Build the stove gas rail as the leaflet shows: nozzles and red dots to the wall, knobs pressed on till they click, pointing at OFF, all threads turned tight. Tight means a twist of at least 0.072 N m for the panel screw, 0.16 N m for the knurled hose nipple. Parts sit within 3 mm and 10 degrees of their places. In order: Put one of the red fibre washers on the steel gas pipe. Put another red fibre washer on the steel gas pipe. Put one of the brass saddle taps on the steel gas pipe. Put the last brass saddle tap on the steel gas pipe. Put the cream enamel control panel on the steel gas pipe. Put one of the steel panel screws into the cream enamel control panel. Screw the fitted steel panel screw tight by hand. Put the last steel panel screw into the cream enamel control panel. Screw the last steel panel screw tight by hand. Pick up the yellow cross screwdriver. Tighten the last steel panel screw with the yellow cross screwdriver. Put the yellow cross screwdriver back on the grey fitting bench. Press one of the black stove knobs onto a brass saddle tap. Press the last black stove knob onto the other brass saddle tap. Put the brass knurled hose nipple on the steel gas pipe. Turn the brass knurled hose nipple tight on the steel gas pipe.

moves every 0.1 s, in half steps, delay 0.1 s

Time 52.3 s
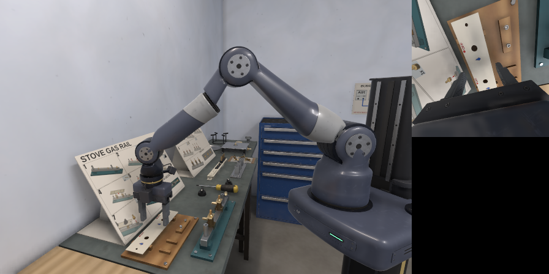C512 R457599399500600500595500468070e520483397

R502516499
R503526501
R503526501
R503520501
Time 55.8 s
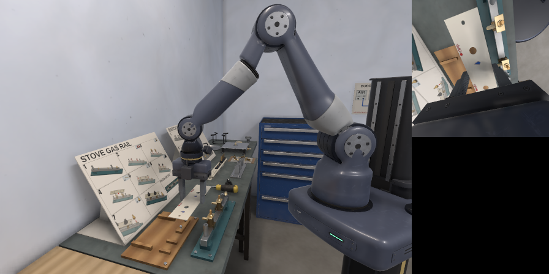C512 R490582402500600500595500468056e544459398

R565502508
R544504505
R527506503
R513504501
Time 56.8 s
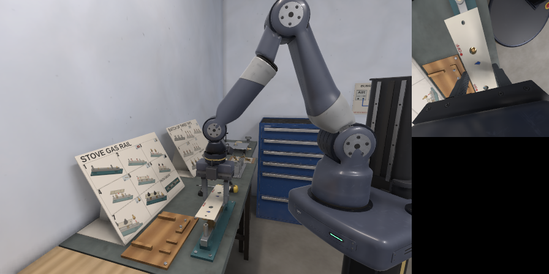C512 R505584403500600500595500468056e552454399

R500500500
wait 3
R500502500
R500506500
R500512500
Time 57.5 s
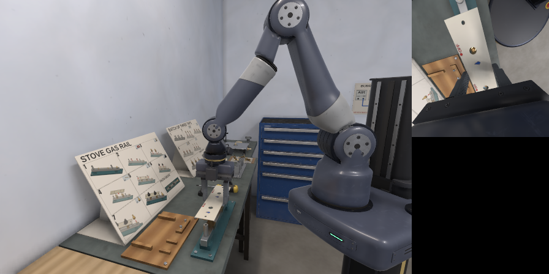C512 R505584403500600500595500468056e551454399

R503516501
R503520501
R500518500
R500514500
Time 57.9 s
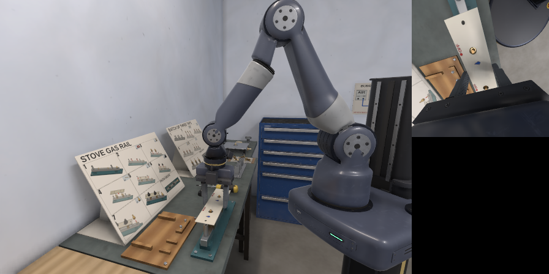C512 R505588403500600500595500468056e548456399

R500508500
hold
hold
R503502501500500500512
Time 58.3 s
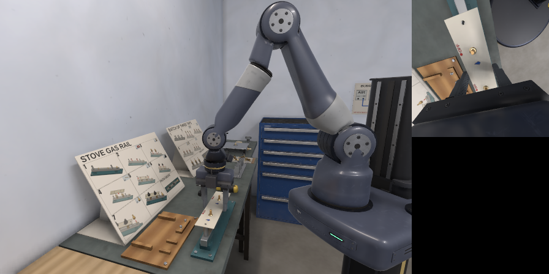C512 R505590403500600500595500468056e546457399

hold
hold
hold
hold
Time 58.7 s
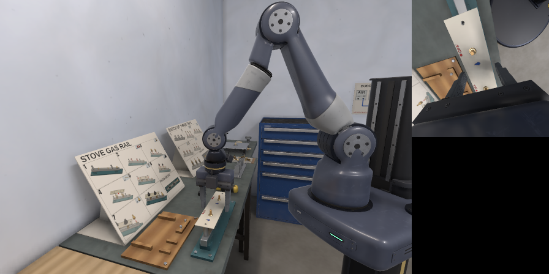C512 R505591403500600500595500468068e546458400

hold
R500488500500500500494
R500478500500498500500
R491478499500490500494
R477486496500478500500
R453494494500456500494
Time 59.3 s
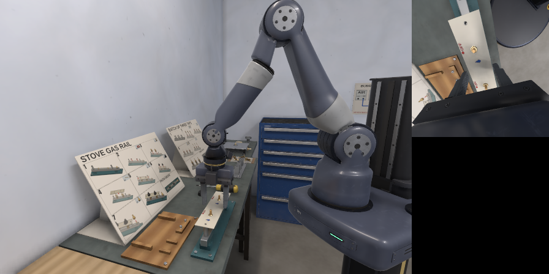C512 R504587403500600500596500471057e548456399

R431498493500436500500
R416500491500422500494
R413504490501416502500
R426518491501428502494
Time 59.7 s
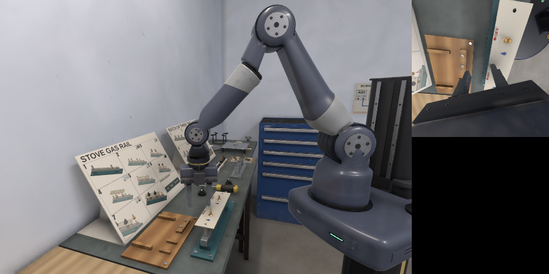C512 R490587402501600500599500516045e541461398

R446532492501446502500
R471546496501470502494
R489552500500488500500
R498540501500498500494
